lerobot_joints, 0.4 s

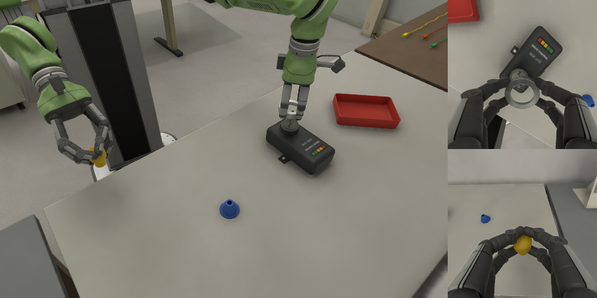R joints -6 -39 56 94 23 -67 103, 556 -128 942, 79 15 -59, 19 -98 0, 0, tips 20 -2 144, 18 7 146, -18 14 146, -18 -15 146. L joints 13 16 66 17 42 -122 166, 596 320 907, 1 0 -100, 73 -68 1, 36, tips 20 25 145, 18 -26 145, -18 -29 145, -18 28 145. Torso joints 711. Base. Camera 1012 -98 1354, -61 33 -72, 49 87 -1
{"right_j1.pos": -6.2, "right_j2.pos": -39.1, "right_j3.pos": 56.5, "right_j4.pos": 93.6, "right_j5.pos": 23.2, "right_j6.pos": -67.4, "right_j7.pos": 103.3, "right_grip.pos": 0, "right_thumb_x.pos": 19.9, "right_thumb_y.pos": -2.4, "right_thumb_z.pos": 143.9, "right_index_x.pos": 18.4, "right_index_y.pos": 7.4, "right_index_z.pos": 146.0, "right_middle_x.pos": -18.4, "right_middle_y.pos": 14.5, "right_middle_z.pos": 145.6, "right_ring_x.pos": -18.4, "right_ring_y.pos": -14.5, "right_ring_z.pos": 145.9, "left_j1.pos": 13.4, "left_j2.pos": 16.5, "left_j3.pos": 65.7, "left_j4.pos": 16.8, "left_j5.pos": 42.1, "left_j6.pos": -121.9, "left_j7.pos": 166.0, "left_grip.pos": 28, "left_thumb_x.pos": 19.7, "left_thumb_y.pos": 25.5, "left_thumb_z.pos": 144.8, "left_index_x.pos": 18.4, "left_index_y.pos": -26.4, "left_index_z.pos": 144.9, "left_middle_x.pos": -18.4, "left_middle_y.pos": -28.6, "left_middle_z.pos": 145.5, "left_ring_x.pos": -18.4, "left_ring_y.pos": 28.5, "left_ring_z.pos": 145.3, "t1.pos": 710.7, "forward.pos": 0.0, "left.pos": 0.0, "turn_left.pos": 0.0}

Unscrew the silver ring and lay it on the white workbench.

{"right_j1.pos": -6.2, "right_j2.pos": -39.1, "right_j3.pos": 56.4, "right_j4.pos": 93.5, "right_j5.pos": 23.1, "right_j6.pos": -67.3, "right_j7.pos": 103.2, "right_grip.pos": 0, "right_thumb_x.pos": 18.7, "right_thumb_y.pos": 16.1, "right_thumb_z.pos": 132.6, "right_index_x.pos": 18.4, "right_index_y.pos": -26.7, "right_index_z.pos": 123.8, "right_middle_x.pos": -18.4, "right_middle_y.pos": -18.9, "right_middle_z.pos": 127.2, "right_ring_x.pos": -18.4, "right_ring_y.pos": 20.7, "right_ring_z.pos": 125.7, "left_j1.pos": 4.8, "left_j2.pos": 15.8, "left_j3.pos": 67.5, "left_j4.pos": 15.6, "left_j5.pos": 42.4, "left_j6.pos": -122.3, "left_j7.pos": 164.7, "left_grip.pos": 17, "left_thumb_x.pos": 18.4, "left_thumb_y.pos": -5.5, "left_thumb_z.pos": 129.9, "left_index_x.pos": 20.4, "left_index_y.pos": 18.6, "left_index_z.pos": 119.9, "left_middle_x.pos": -16.4, "left_middle_y.pos": 19.4, "left_middle_z.pos": 119.5, "left_ring_x.pos": -16.4, "left_ring_y.pos": -18.5, "left_ring_z.pos": 119.3, "t1.pos": 710.8, "forward.pos": 0.0, "left.pos": -0.1, "turn_left.pos": 0.0}
